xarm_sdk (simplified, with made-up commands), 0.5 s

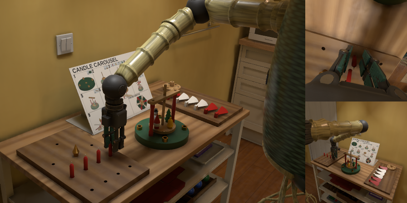R 697 -69 69, 0 0 -100, -97 25 0, 32. Base. Camera 143 893 752, 36 -84 -41, -91 -41 6
arm.set_servo_cartesian([697.0, -69.2, 68.6, 179.9, -0.3, -104.7])
arm.set_gripper_position(240)
base.move(0.0, 0.0, 0.0)

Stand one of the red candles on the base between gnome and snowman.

arm.set_servo_cartesian([696.5, -69.5, 59.1, 180.0, -0.2, -104.7])
